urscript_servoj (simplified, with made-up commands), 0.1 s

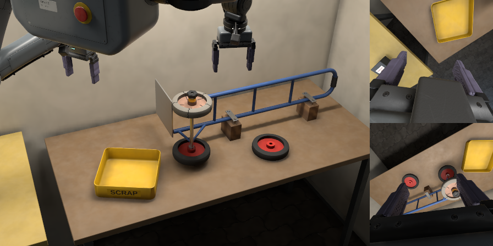R joints 92 49 -110 124 -74 -9 129, 369 -225 524, 0 0 -100, -56 83 0, 94. L joints -37 6 -6 140 7 -103 1, 218 236 447, 0 0 -100, 0 -100 0, 94. Torso joints 771. Base. Camera -857 -696 1242, 72 37 -58, 46 -89 0
right: servoj([1.6113, 0.8589, -1.9204, 2.1635, -1.2869, -0.1538, 2.2594])
right: rq_move(0)
left: servoj([-0.6494, 0.1093, -0.1000, 2.4493, 0.1261, -1.7929, 0.0228])
left: rq_move(0)
set_torso([0.771])
set_base([0.000, 0.000, 0.0000])

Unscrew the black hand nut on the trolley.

right: servoj([1.6114, 0.8607, -1.9208, 2.1659, -1.2865, -0.1559, 2.2597])
left: servoj([-0.6494, 0.1125, -0.1026, 2.4488, 0.1243, -1.7934, 0.0284])
set_base([0.014, -0.004, 0.1185])
